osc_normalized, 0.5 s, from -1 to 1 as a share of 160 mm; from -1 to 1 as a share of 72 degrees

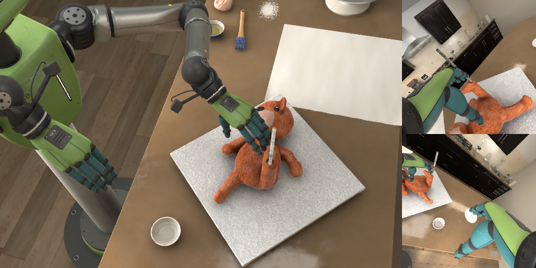R 443 -127 422, 0 0 -100, 100 8 0, 96, tips 15 -12 123, 21 106 124, 4 106 125, -13 107 122, -28 104 102. L 633 186 225, 34 -5 -94, -93 15 -34, 96, tips 15 12 123, 21 -106 124, 4 -106 126, -13 -107 122, -28 -104 102. Camera 916 -314 1183, -35 41 -84, 83 55 -8

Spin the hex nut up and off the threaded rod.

[0.000, 0.000, 0.000, 0.000, 0.000, 0.000, -1.00, 0.000, 0.000, 0.000, 0.000, 0.000, 0.000, 0.000, 0.000, 0.000, 0.000, 0.000, 0.000, 0.000, 0.000, 0.000, 0.039, -0.202, 0.002, 0.000, 0.000, 0.000, -1.00, 0.000, 0.000, 0.000, 0.000, 0.000, 0.000, 0.000, 0.000, 0.000, 0.000, 0.000, 0.000, 0.000, 0.000, 0.000]
